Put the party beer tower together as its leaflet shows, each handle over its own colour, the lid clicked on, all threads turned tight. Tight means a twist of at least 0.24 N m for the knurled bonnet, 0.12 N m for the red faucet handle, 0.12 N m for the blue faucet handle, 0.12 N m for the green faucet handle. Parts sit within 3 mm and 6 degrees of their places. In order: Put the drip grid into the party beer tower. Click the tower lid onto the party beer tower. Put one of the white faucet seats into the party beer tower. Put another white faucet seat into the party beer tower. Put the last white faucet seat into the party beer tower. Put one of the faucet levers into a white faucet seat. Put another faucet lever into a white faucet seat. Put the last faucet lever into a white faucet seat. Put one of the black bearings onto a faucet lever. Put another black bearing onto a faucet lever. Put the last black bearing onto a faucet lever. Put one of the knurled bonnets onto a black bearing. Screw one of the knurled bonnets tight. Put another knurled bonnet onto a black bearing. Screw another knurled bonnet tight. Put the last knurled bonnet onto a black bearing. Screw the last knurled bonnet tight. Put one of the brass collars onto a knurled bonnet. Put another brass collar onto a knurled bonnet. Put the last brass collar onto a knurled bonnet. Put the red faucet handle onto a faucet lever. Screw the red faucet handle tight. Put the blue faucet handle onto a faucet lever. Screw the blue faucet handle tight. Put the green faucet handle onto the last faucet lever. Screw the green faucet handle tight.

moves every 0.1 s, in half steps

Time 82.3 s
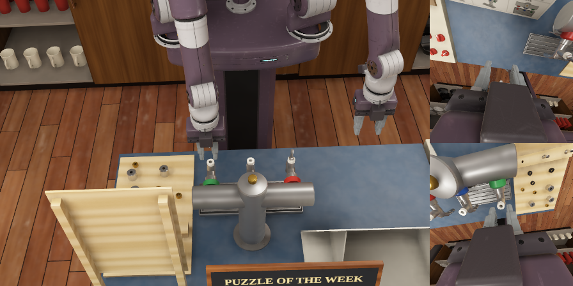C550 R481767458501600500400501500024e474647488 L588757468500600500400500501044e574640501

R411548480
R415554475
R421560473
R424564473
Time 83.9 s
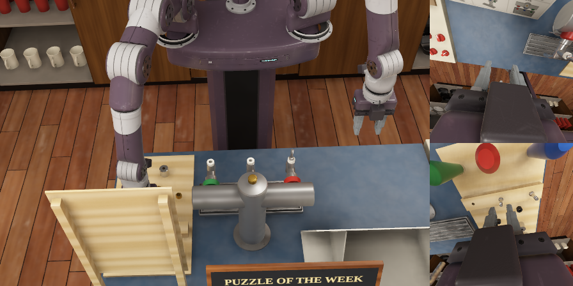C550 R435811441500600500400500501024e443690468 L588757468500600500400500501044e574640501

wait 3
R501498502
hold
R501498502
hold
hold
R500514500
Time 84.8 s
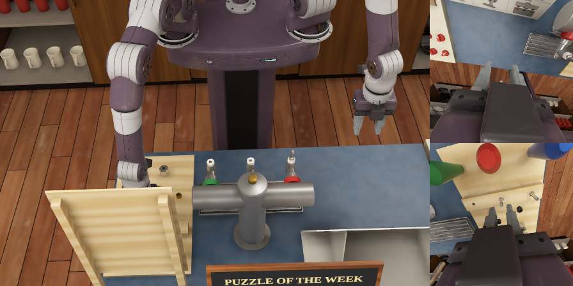C550 R435811441500600500400500501024e443690468 L588757468500600500400500501044e574640501

R500528500
R500530500
R500526500
R500526500
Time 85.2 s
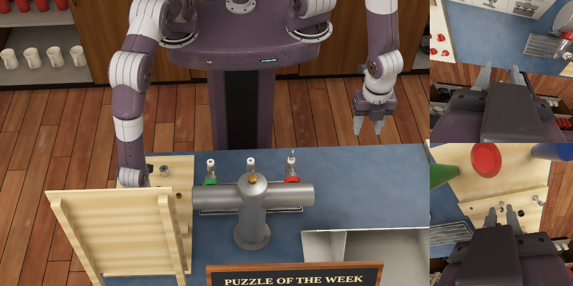C550 R435818440500600500400500501024e443697468 L588757468500600500400500501044e574640501

R500522503
R500512503
hold
hold
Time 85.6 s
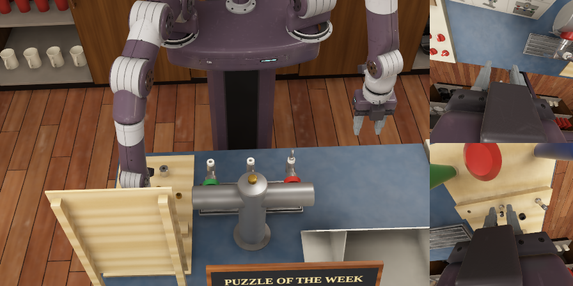C550 R435821440500600500400500501024e443700467 L588757468500600500400500501044e574640501

hold
R501498502500500500476
hold
hold
hold
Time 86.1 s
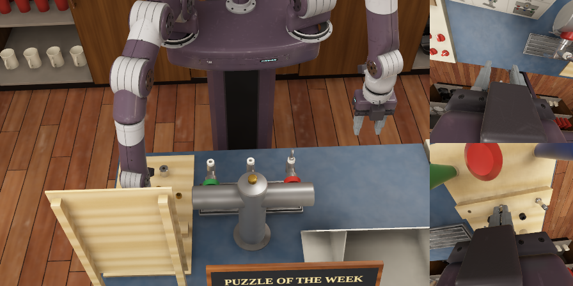C550 R435821440500600500400500501007e443700467 L588757468500600500400500501044e574640501

hold
hold
R498476501
R502452503
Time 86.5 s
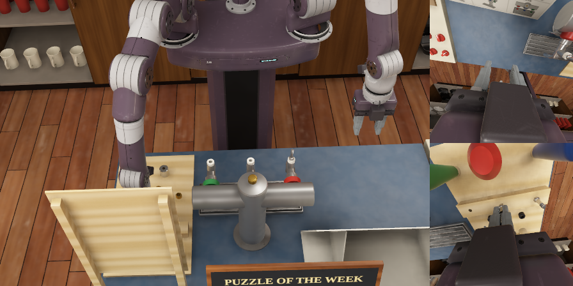C550 R435818440500600500400500501007e443698468 L588757468500600500400500501044e574640501

R516430511
R531418517
R547414524
R560418532
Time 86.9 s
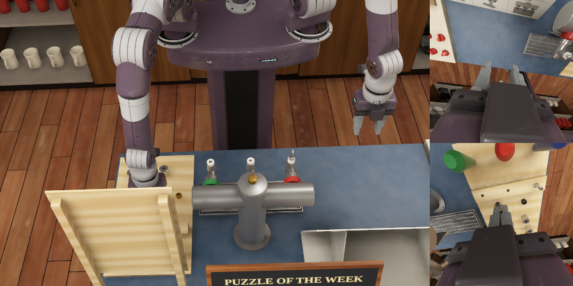C550 R443801444499600499400499501007e447681470 L588757468500600500400500501044e574640501

R565422535
R565422535
R565422535
R565422535
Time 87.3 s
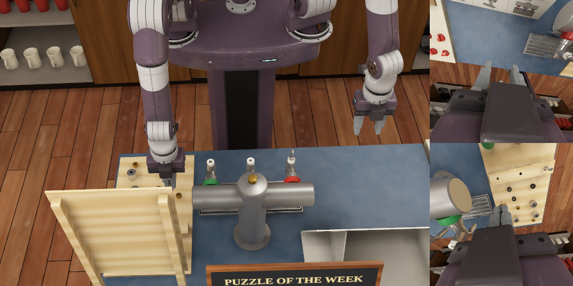C550 R457784451499600499400499501007e458664476 L588757468500600500400500501044e574640501

R567424534
R567424534
R569426533
R573428529
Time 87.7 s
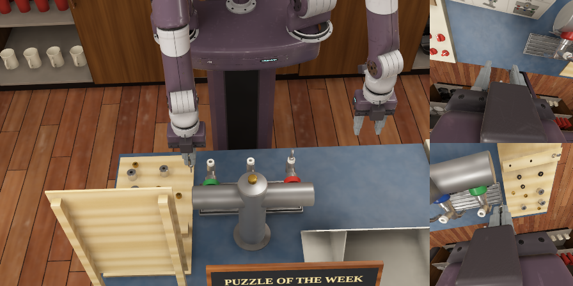C550 R472768458499600499400499501007e468649487 L588757468500600500400500501044e574640501

R580434524
R586444516
R594462503502500499500
R601478493
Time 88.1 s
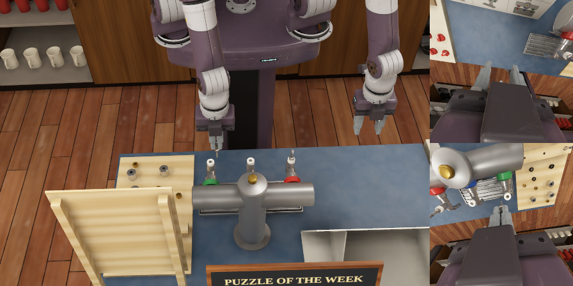C550 R492757460499600500400499501007e478641496 L588757468500600500400500501044e574640501

R599492491
R592500494
R571502500499500498500
R546502504
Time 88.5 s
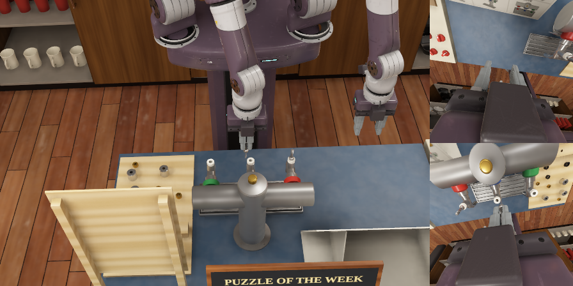C550 R510757459499600500400499501007e489644496 L588757468500600500400500501044e574640501

R522502506
R508500504
hold
hold
hold
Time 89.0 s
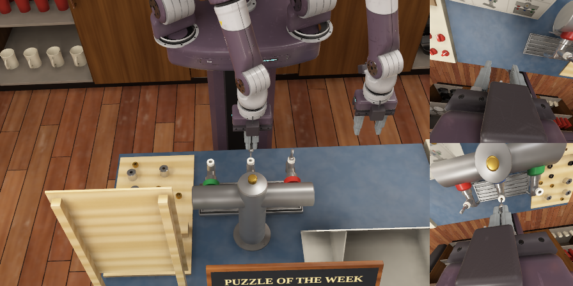C550 R512758460500600500400500501007e490645496 L588757468500600500400500501044e574640501

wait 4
R497498502
R495498504
hold
hold
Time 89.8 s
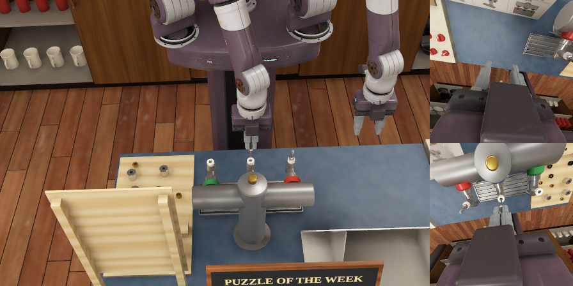C550 R512758460500600500400500501007e490645496 L588757468500600500400500501044e574640501

hold
R498500501
R498506501
R498508504
R498508504
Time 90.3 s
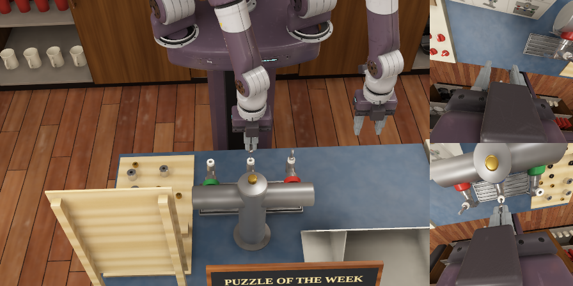C550 R512759460500600500400500501007e491646496 L588757468500600500400500501044e574640501

R497510502
R497510502
R498508501
R498508501
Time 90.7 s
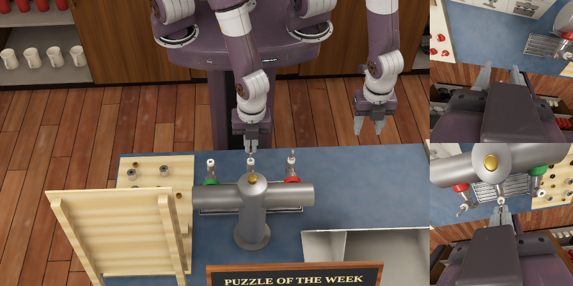C550 R512762460500600500400500501007e491647495 L588757468500600500400500501044e574640501

R498508501
R498508501
R498508504
R498508504
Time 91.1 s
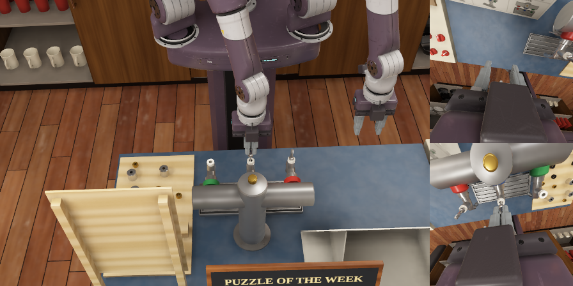C550 R512764460500600500400500501007e492649494 L588757468500600500400500501044e574640501

R497510502
R498510501
R498508501
R498508501
